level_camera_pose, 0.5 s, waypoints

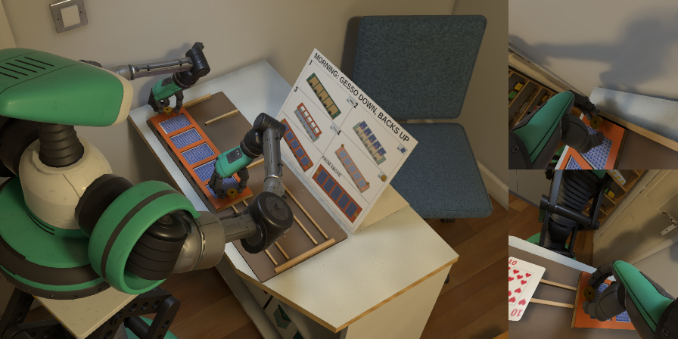R -49 1271 1064, 0 100 -1, -97 0 -25, 32, tips 15 23 125, 23 70 125, 6 70 125, -10 40 65, -22 39 59. L -242 1268 1380, 1 100 1, 99 -1 -12, 30, tips 14 -22 124, 23 -69 126, 6 -67 125, -10 -43 56, -22 -42 51. Base. Camera 2099, 1 74 67, 100 -1 0
R488818516500600499403500475032t500500500i500500500m500500500r500500500l500500500 L439817595501600501599499488030t500500500i500500500m500500500r500500500l500500500 B500500500

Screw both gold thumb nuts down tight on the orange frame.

R489818515500600499403500475021t500503500i500493500m501490500r500500501l500500499 L439817595501600500599499488022t501492500i501501500m500499500r500503510l501503509
